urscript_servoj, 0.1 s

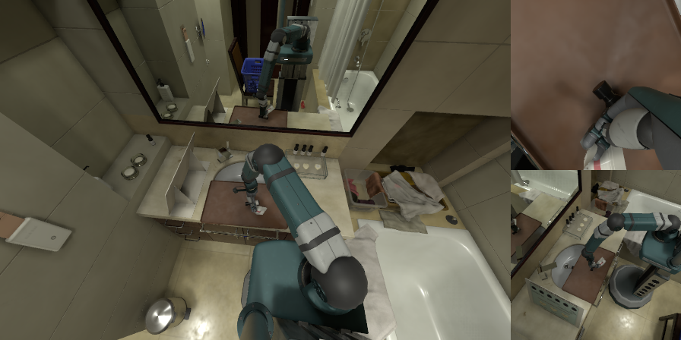R joints -34 75 83 41 16, 377 244 820, -76 -31 -57, 57 11 -82, 0, tips 12 72 113, 20 46 120, 5 40 119. Torso joints 814. Base. Head 8 55. Camera 8 180 1755, 57 8 -82, 14 -99 0
servoj([-0.5955, 1.3139, 1.4486, 0.7115, 0.2862])
rq_move(255)
set_thumb([0.012, 0.072, 0.113])
set_index([0.020, 0.046, 0.120])
set_middle([0.005, 0.040, 0.119])
set_torso([0.814])
set_base([0.000, 0.000, 0.0000])
set_head([0.1403, 0.9587])

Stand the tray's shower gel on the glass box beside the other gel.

servoj([-0.5695, 1.3699, 1.3755, 0.7907, 0.2403])
set_thumb([0.019, 0.081, 0.107])
set_index([0.020, 0.037, 0.115])
set_middle([0.005, 0.046, 0.120])
set_torso([0.812])
set_base([0.000, 0.000, -0.0001])
set_head([0.1400, 0.9570])
